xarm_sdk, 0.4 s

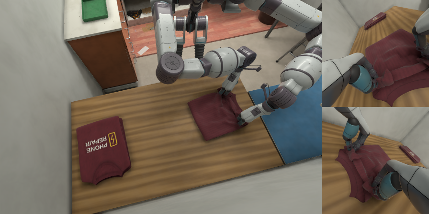R 489 195 844, -6 4 -100, 79 -61 -7, 0, tips 18 52 151, 29 68 154, 5 69 154. L 679 270 845, -4 7 -100, -49 87 8, 0, tips 18 -52 151, 29 -69 154, 6 -67 154. Base. Camera 1017 -164 1801, -40 -6 -92, -3 100 -5
right.set_servo_cartesian([488.6, 194.9, 843.9, -175.9, 0.2, 52.2])
right.set_gripper_position(0)
right.move_thumb(17.9, 52.3, 151.2)
right.move_index(28.9, 67.7, 154.3)
right.move_middle(5.0, 69.1, 154.2)
left.set_servo_cartesian([678.6, 269.9, 844.9, 175.5, -0.1, -150.5])
left.set_gripper_position(0)
left.move_thumb(18.4, -51.6, 151.4)
left.move_index(29.0, -68.6, 154.3)
left.move_middle(5.9, -67.3, 153.9)
base.move(0.0, 0.0, 0.0)

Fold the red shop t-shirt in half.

right.set_servo_cartesian([486.7, 195.9, 844.4, -170.7, 0.1, 52.2])
right.set_gripper_position(48)
right.move_thumb(21.7, 42.6, 153.5)
right.move_index(29.8, 71.3, 154.3)
right.move_middle(6.0, 71.7, 154.3)
left.set_servo_cartesian([677.9, 272.4, 845.6, 170.3, 0.0, -150.4])
left.set_gripper_position(51)
left.move_thumb(21.8, -42.5, 153.7)
left.move_index(30.3, -71.7, 154.8)
left.move_middle(6.1, -73.1, 154.9)
base.move(-0.1, 0.1, 0.0)
